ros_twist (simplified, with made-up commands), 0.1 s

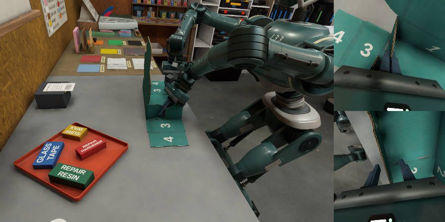R 445 -90 50, 0 3 -100, 100 7 0, 50. L 505 90 23, 55 20 -81, 32 -95 -1, 3. Base. Camera 575 746 460, -11 -83 -54, -99 8 9

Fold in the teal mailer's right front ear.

right_twist: {linear: {x: 0.108, y: -0.182, z: 0.012}, angular: {x: 0.00, y: 0.00, z: 0.00}}
right_gripper: {position: 0.050}
left_twist: {linear: {x: 0.000, y: 0.000, z: 0.000}, angular: {x: 0.00, y: 0.00, z: 0.00}}
left_gripper: {position: 0.005}
cmd_vel: {linear: {x: 0.000, y: 0.000}, angular: {z: 0.00}}
